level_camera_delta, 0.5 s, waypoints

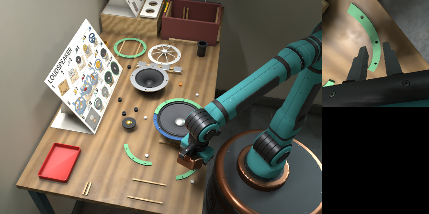R 147 983 629, 0 100 0, 76 0 -65, 26. Base. Camera 1848, 2 73 68, 100 -3 0

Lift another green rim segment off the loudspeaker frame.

R477416561500507500500 B500500500
